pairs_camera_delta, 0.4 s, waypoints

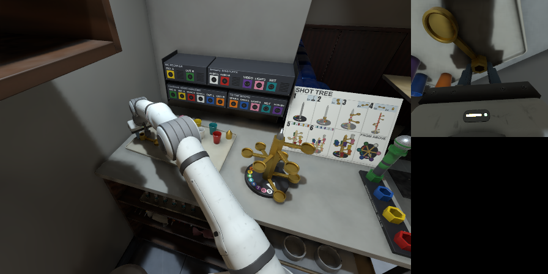R -325 -14 949, -24 50 83, -80 38 -46, 33. Base. Head -6 39. Camera 621, 0 -77 -63

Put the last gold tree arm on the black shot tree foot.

position x=+7 y=-35 z=-31 rotation rx=+0.0 ry=-0.8 rz=-0.6 grip=-32 | base forward=+0 left=+0 turn_left=+0.0
